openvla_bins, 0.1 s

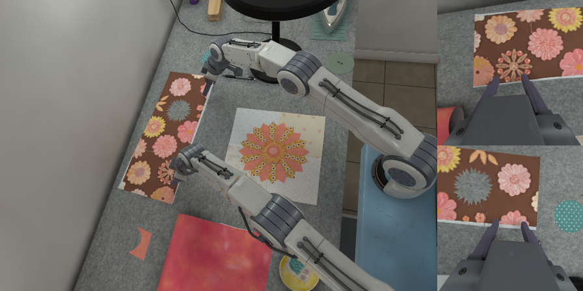R -43 -226 1177, -23 31 92, 28 -89 36, 50. L -144 97 1044, -31 27 91, 28 -89 36, 50. Camera 984, -17 -42 -89

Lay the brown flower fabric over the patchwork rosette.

129 130 131 128 128 128 159 129 130 131 128 128 128 159
